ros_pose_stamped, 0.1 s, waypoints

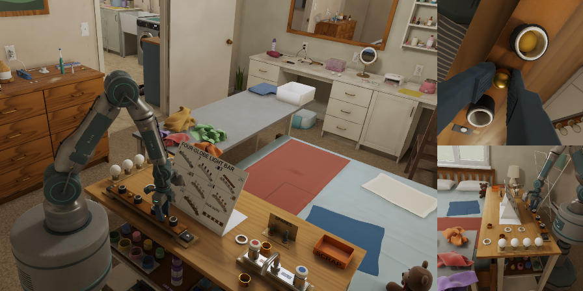R 381 -167 859, 10 3 -99, 95 28 10, 22. Base. Camera -485 -1060 1863, 72 52 -46, 62 -78 7
pose: {position: {x: 0.3813, y: -0.1671, z: 0.8585}, orientation: {x: 0.599, y: 0.799, z: 0.041, w: 0.030}}
gripper: {position: 0.0219}
base: {forward: 0.0000, left: 0.0000, turn_left: 0.000}

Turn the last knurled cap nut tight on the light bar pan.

pose: {position: {x: 0.3831, y: -0.1706, z: 0.8591}, orientation: {x: 0.697, y: 0.715, z: 0.038, w: 0.040}}
gripper: {position: 0.0123}
base: {forward: 0.0001, left: 0.0008, turn_left: 0.000}
